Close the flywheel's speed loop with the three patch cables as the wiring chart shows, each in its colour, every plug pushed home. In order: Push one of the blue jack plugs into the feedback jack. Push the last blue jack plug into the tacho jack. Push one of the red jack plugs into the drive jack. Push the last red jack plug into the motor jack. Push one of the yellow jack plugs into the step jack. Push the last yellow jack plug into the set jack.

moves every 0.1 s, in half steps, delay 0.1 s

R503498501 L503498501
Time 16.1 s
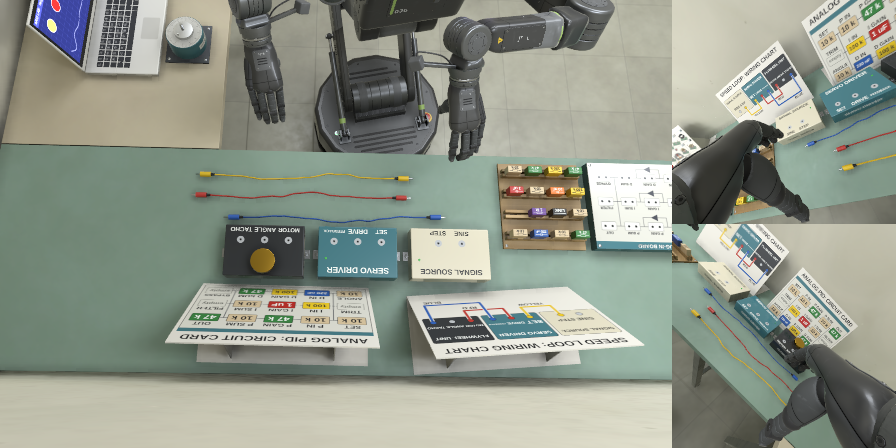C575 R463750391500600500520500402096t515488623i521606624m504606625r487607622l472604602e423714484 L561751369500600500480500598096t515512623i521394624m504394625r487393622l472396602e629720421

B501496494
B504486479
R498498501 B507472461
B509462447
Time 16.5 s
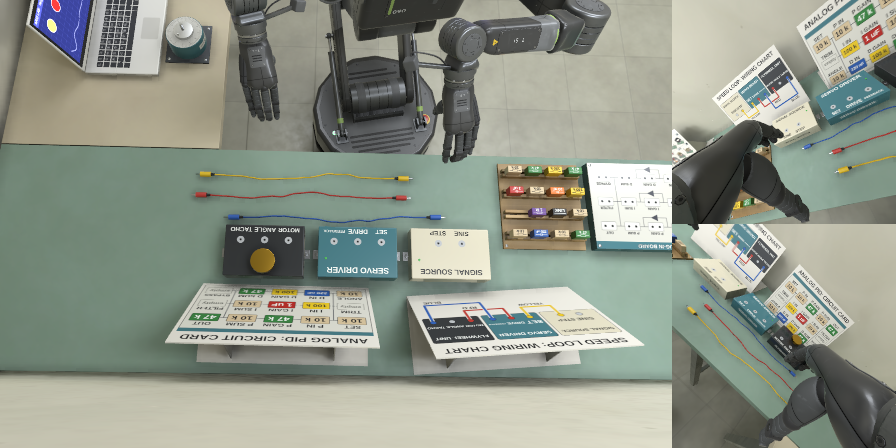C575 R458750393500600500517500401096t515488623i521606624m504606625r487607622l472604602e421714485 L555750368499600500483500599096t515512623i521394624m504394625r487393622l472396602e626720418

B510458443
B510462447
B507473462
B503487481
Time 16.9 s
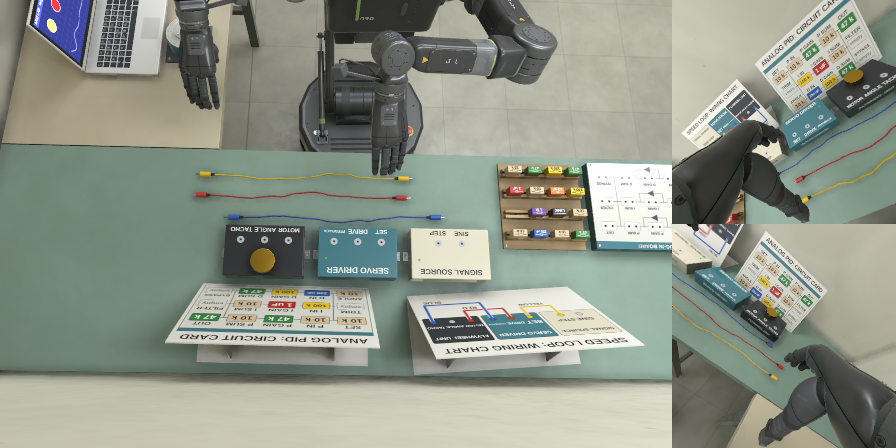C575 R425751401501600500501500400096t515488623i521606624m504606625r487607622l472604602e406714498 L517751360501600500499500600096t515512623i521394624m504394625r487393622l472396602e598720400

hold
hold
hold
hold
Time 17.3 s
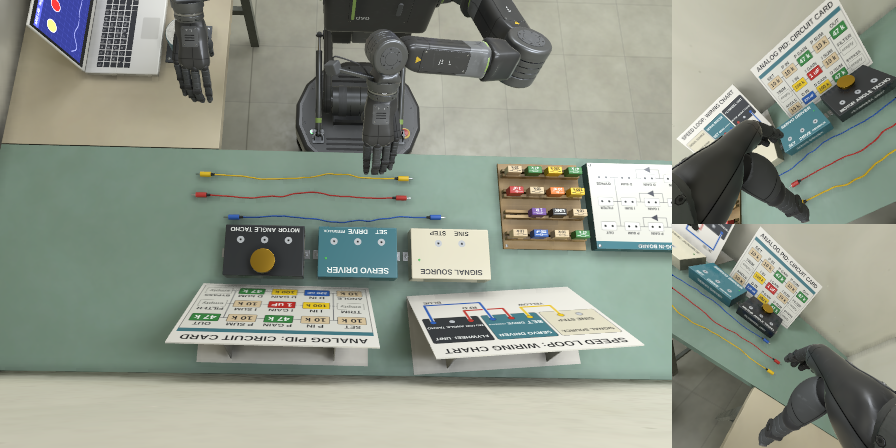C575 R425750403500600500499500400096t515488623i521606624m504606625r487607622l472604602e403714502 L517750361500600500500500600096t515512623i521394624m504394625r487393622l472396602e593720398

hold
hold
hold
hold
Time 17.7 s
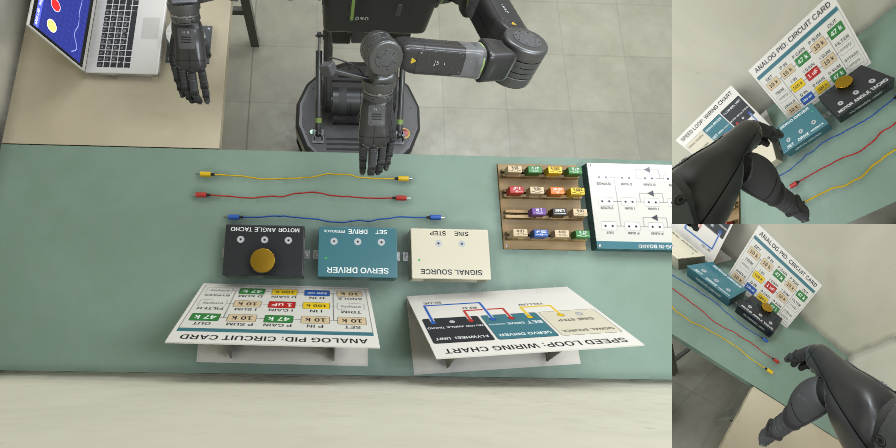C575 R423751403501600500499500400096t515488623i521606624m504606625r487607622l472604602e403714502 L515751361500600500501500600096t515512623i521394624m504394625r487393622l472396602e592720397

hold
hold
hold
L503498501i499500500m500505500r500501500
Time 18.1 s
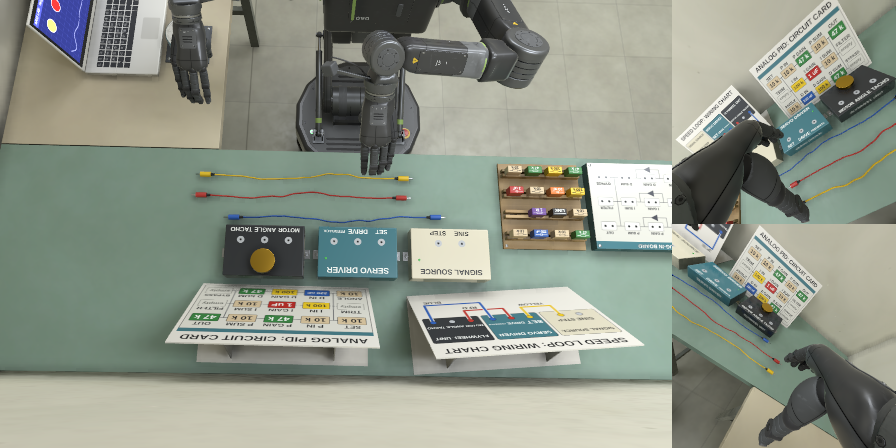C575 R424750403500600500499500400096t515488623i521606624m504606625r487607622l472604602e403714502 L515750361500600500501500600096t515512623i521394624m504394625r487393622l472396602e592720397

Li497500500m500529496r500518501l500505503
Li496500500m501554477r501548490l503533506
Li495500500m502553460r502563461l507560489
Lm502532455r502545449l507558460
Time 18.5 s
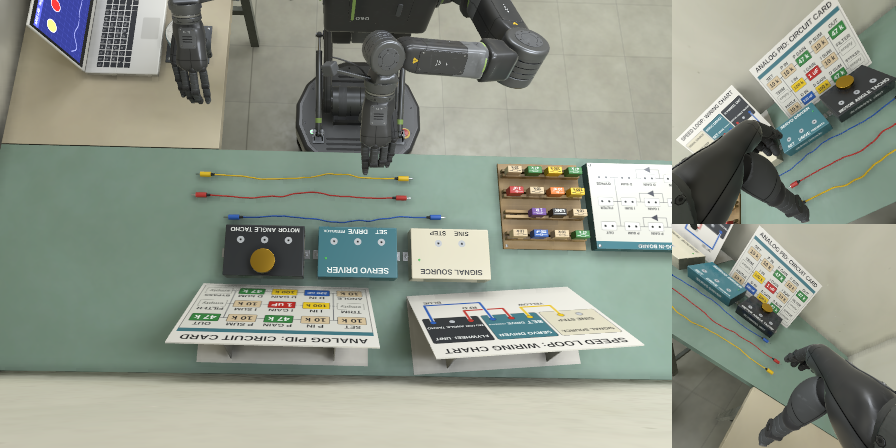C575 R424750403500600500499500400096t515488623i521606624m504606625r487607622l472604602e403714501 L515750361500600500501500600081t515512623i518395624m505436613r488427618l474416609e592720397

Lm501511470r501518456l502531454
Lr501502479l501506469
Ll501499491
Ll501500498
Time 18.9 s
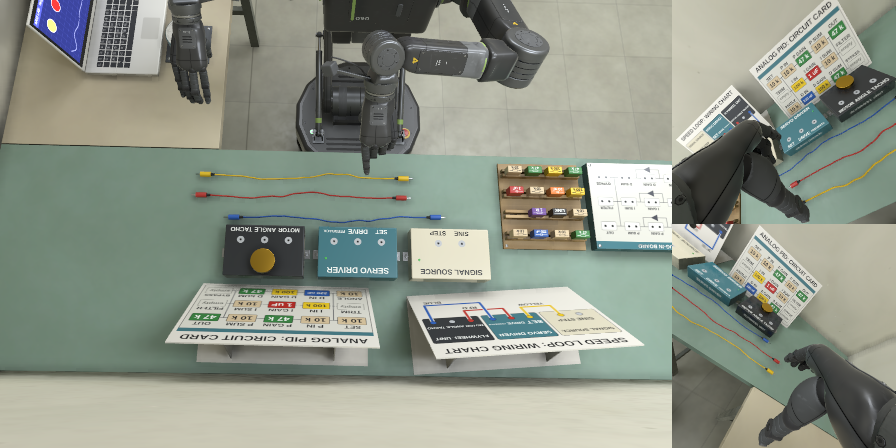C575 R424750403500600500499500400096t515488623i521606624m504606625r487607622l472604602e403714501 L515750361500600500501500600072t515512623i515395624m506456575r490459567l478461563e592720397

Ri499500500m500496500 Lr500500499l501500498
Ri497500500m500476497r500484501l500495502
Ri496500500m501449480r500456492l502471507
Ri495500500m502445456r502438465l506442491 Ll500500499
Rm502465456r503451448l507441464
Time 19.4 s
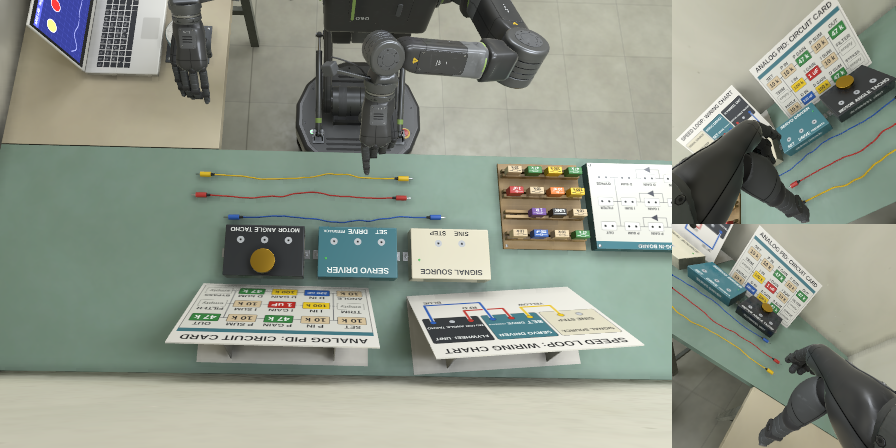C575 R424750403500600500499500400090t515488623i518606624m504580621r487588622l472595606e403714501 L515750361500600500501500600072t515512623i515395624m506456574r490460566l479461561e592720397

Rm501487473r503477457l505466455
Rr501496479l501493467
Rm500499495l500501486
Rr500501496l501500495
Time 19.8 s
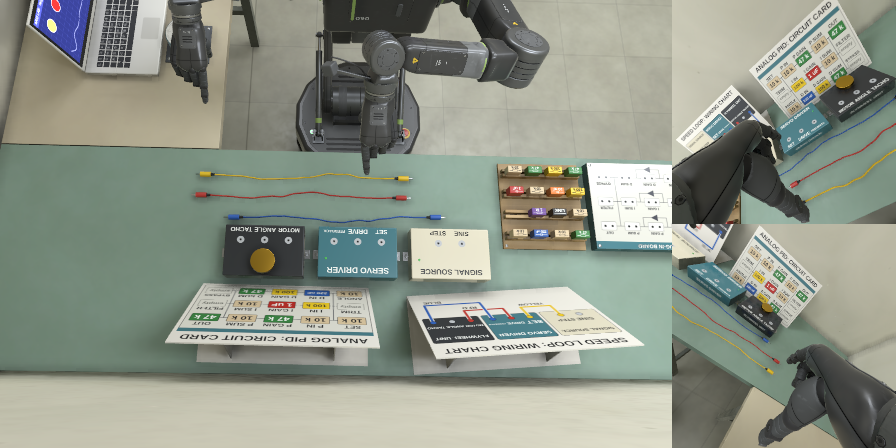C575 R424750403500600500499500400072t515488623i515605624m506544579r490539571l478539565e403714502 L515750361500600500501500600072t515512623i515395624m506456574r490460566l479461560e592720397

Rl500499497
Rr500500498
Rr500500499l500500499
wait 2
R500498500
R496500499499502498500e493512498
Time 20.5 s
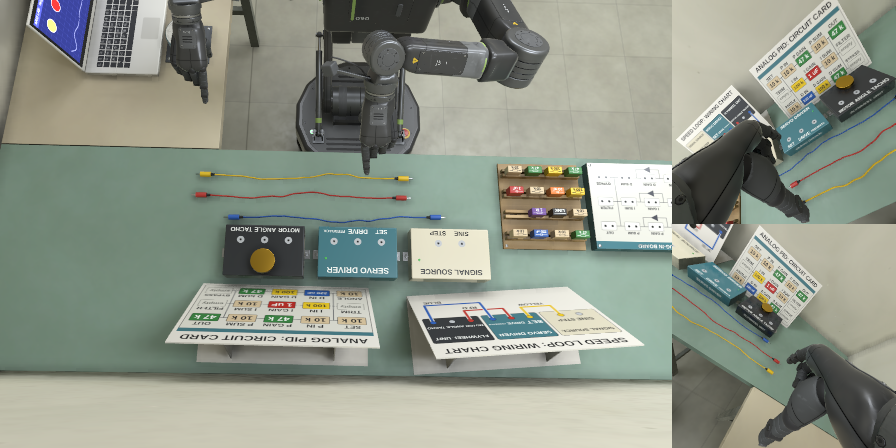C575 R424750403500600500499500400072t515488623i515605624m506544575r490540566l479539559e403714502 L515750361500600500501500600072t515512623i515395624m506456574r490460566l479461560e592720397

R488502495496506495500e487526498
R480504492495510491500e479538494
R472506486494512489500e474548490
R469510483496512487500e469558483
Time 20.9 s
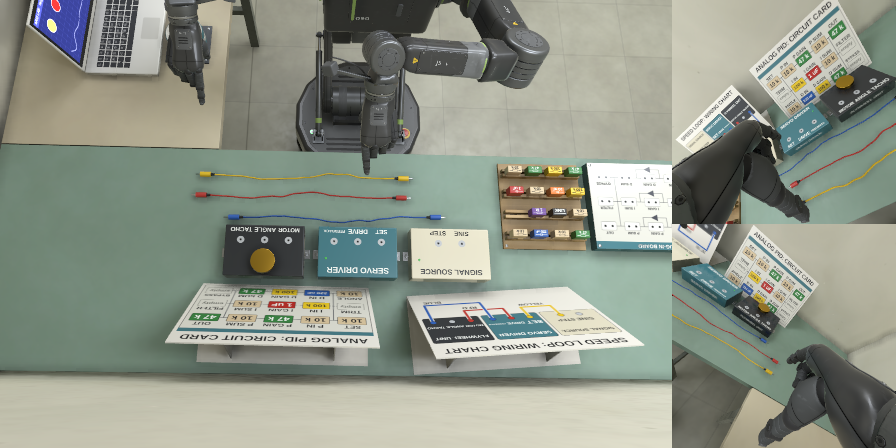C575 R422751402503600498496498400072t515488623i515605624m506544575r490540566l479539559e401718501 L515750361500600500501500600072t515512623i515395624m506456574r490460566l479461560e592720397

R469516476495514485500e469568474
R471520467495516485500e467574462
R473522456497516484500e466576448
R480522445497514484500e469574436
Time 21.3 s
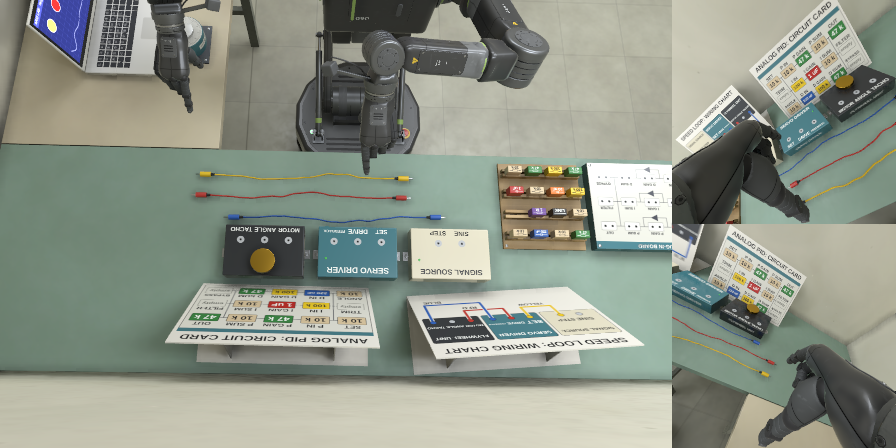C575 R416754397513599494487496401072t515488623i515605624m506544575r490540566l479539559e395731497 L515751361500600500501500600072t515512623i515395624m506456574r490460566l479461560e592720397

R490524436500514485500e473570423
R500520427501514489500e478564411
R512512419502514493500e486548397
R523504413502512499500e494536389
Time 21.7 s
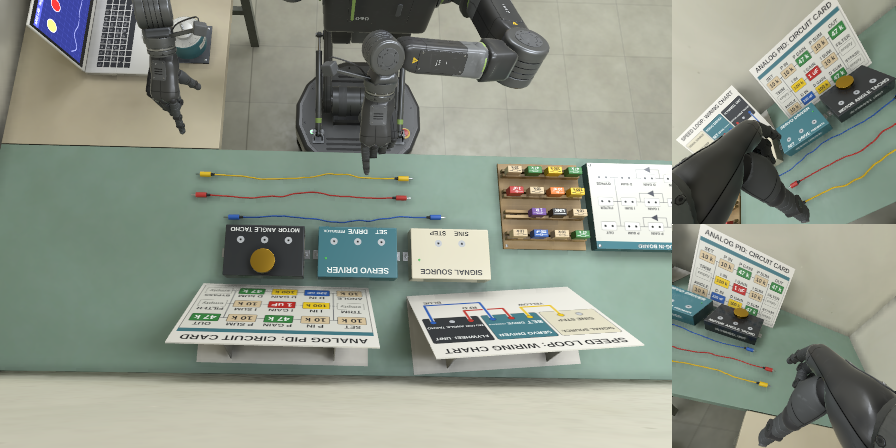C575 R413759385523597492477498403072t515488623i515605624m506544575r490540566l479539559e390744482 L515750361500600500501500600072t515512623i515395624m506456574r490460566l479461560e593720398

R536510411502502514500
R552522412505484536500e514514372
R563528415509468556500e522482379
R565516420509462567500e531456387
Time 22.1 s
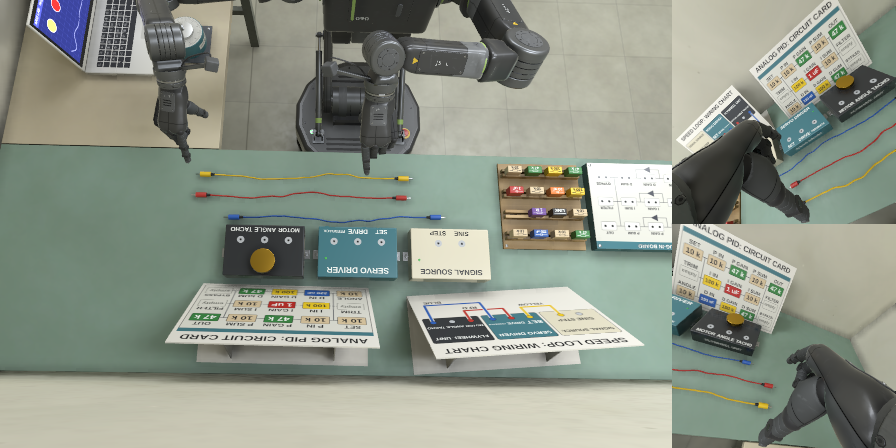C575 R417761370519598493474498403072t515488623i515605624m506544575r490540566l479539559e390751459 L515750361500600500501500600072t515512623i515395624m506456574r490460566l479461560e593720398

R561504434509466567500e535452400
R557496448506472565500e542452409
R549484457505478561500e544446421
R543474463502480560500e544442435
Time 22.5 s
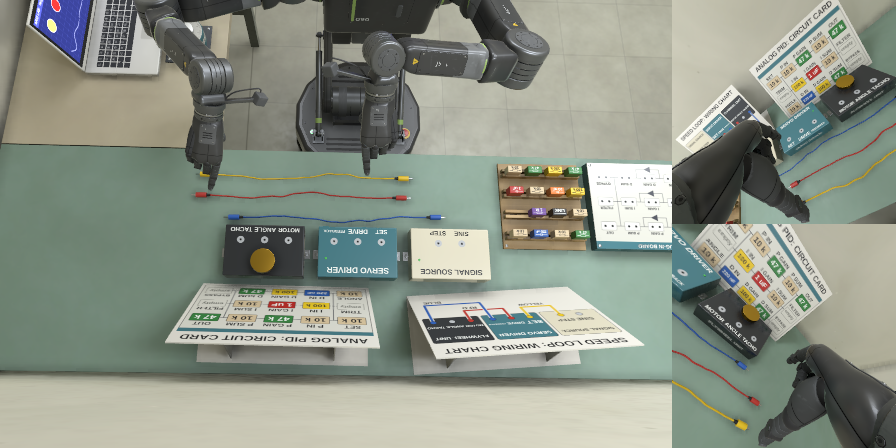C575 R428764354473596500499500400072t515488623i515605624m506544575r490540566l479539559e397742439 L515751361500600500501500600072t515512623i515395624m506456574r490460566l479461560e593720397

R535470470501484556500e544446446 Le498498501
R528464476499488551500e543446457
R522466483498492545500e536456468
R517466486497494537500e532462475
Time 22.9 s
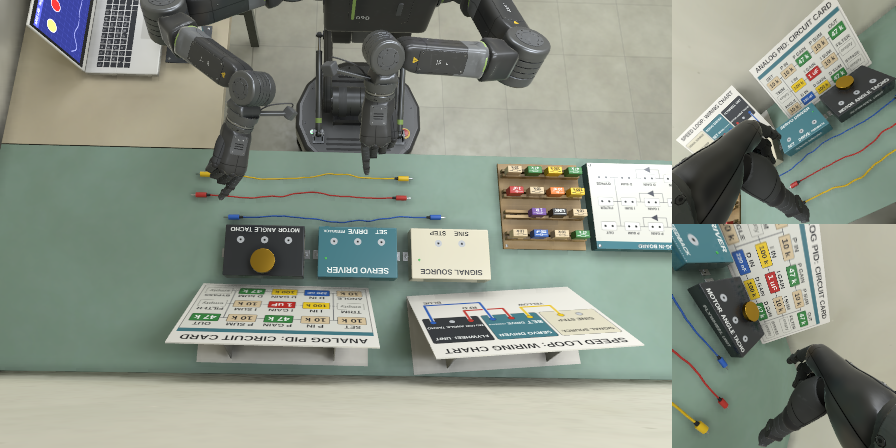C575 R434759348440580496510503401072t515488623i515605624m506544575r490540566l479539559e405731428 L515751361500600500501500600072t515512623i515395624m506456574r490460566l479461560e592719398

R513468489497494528500e524468484
R509478495498496520500e516478491
R506486498499498511500
hold
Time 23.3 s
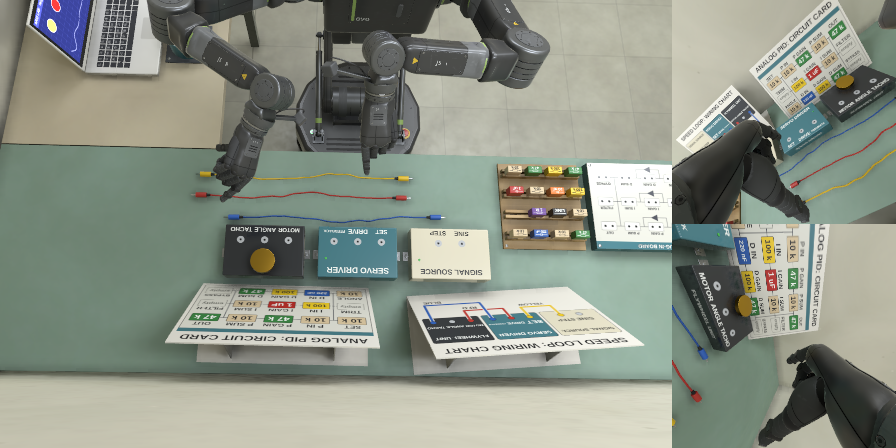C575 R436753345425566492513503401072t515488623i515605624m506544575r490540566l479539559e410725425 L515750361500600500501500600072t515512623i515395624m506456574r490460566l479461560e592719398

hold
hold
hold
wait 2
R504496505
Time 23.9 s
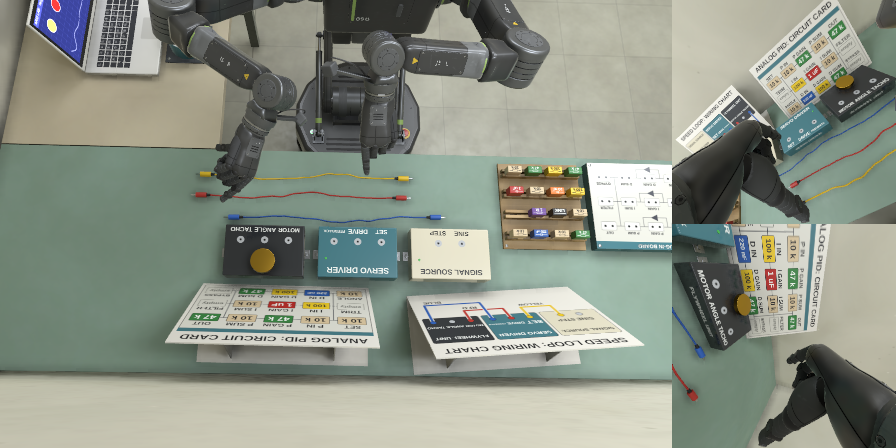C575 R436752345424565492513503401072t515488623i515605624m506544575r490540566l479539559e411724424 L515751361500600500501500600072t515512623i515395624m506456574r490460566l479461560e592719398

R504494505
hold
hold
hold
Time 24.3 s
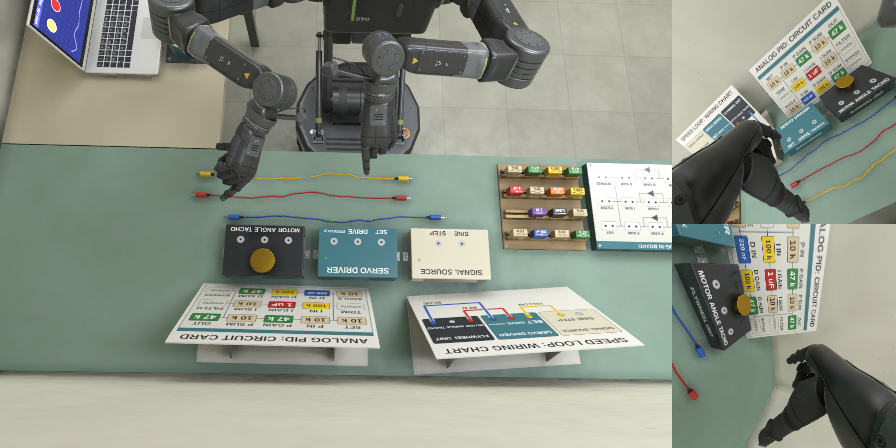C575 R436752345424565492513504401072t515488623i515605624m506544575r490540566l479539559e411724424 L515751361500600500501500600072t515512623i515395624m506456574r490460566l479461560e592719398

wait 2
R503510501t500502501i500492502 L518512496500502494500t500498501i500508502
R503524501t500507502i500490502 L534528489500502485500t500493502i500510502
R502542499t500511501i500491501 L553548483498504475500t500489501i500509501
R501550497t500505501i500494501r500500499 L562556478498506469500t500495501i500506501
R501562497t500516503i500483502m500500497r500500497l500500498 L568562476499506463500t500484503i500517501m500500497r500500498l500500498
